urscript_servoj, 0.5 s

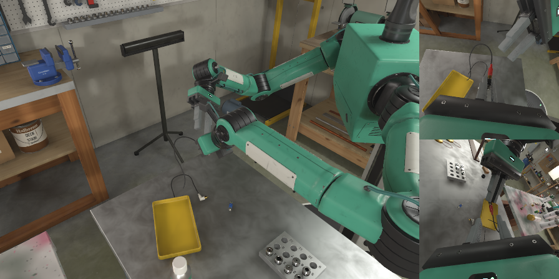R joints 57 4 -45 86 -100 72 -84, 600 175 223, -5 86 -52, 60 44 67, 34. L joints 96 71 -95 118 -84 50 -5, 576 262 210, 40 -50 -77, -77 -63 1, 9. Torso joints 657. Camera 488 916 750, 10 -79 -61, -99 -11 -1
servoj([0.9891, 0.0639, -0.7867, 1.5048, -1.7478, 1.2610, -1.4729]) # right
rq_move(175) # right
servoj([1.6795, 1.2338, -1.6581, 2.0536, -1.4705, 0.8702, -0.0881]) # left
rq_move(233) # left
set_torso([0.657])

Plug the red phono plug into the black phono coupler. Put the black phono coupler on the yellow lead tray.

servoj([1.0104, 0.1480, -0.7025, 1.4584, -1.6503, 1.3438, -1.5766]) # right
servoj([1.6855, 1.3095, -1.6724, 2.0036, -1.6449, 0.8773, 0.1637]) # left
rq_move(254) # left
set_torso([0.656])
